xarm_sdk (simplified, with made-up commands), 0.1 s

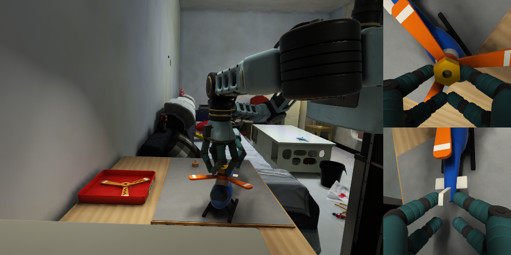R 336 -150 854, -3 62 -79, 90 -33 -30, 13, tips 19 -15 131, 19 15 131, -19 15 131, -19 -15 131. L 412 10 893, 0 1 -100, -48 88 1, 28, tips 18 22 130, 19 -22 131, -19 -6 126, -19 7 126. Base. Camera 516 612 1114, -5 -98 -18, -100 5 3
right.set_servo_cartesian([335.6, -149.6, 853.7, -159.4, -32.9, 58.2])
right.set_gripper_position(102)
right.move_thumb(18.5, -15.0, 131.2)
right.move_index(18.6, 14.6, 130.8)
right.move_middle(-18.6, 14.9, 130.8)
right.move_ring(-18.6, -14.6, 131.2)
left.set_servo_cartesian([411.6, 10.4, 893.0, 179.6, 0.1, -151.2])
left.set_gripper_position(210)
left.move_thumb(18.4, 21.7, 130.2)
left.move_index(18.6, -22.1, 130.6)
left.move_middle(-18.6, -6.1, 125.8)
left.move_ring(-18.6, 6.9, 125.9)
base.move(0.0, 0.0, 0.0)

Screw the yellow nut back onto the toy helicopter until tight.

right.set_servo_cartesian([335.8, -149.7, 853.7, -159.3, -32.9, 58.2])
right.set_gripper_position(100)
right.move_thumb(18.5, -14.8, 131.2)
right.move_index(18.6, 15.0, 131.7)
right.move_middle(-18.6, 15.0, 130.7)
right.move_ring(-18.6, -14.5, 131.6)
left.set_servo_cartesian([412.0, 9.8, 893.5, 179.6, 0.1, -151.6])
left.set_gripper_position(97)
left.move_thumb(18.3, 8.8, 126.3)
left.move_index(18.6, -2.4, 123.7)
left.move_middle(-18.6, -2.4, 124.3)
left.move_ring(-18.6, 3.6, 124.5)
base.move(0.0, -0.1, 0.0)
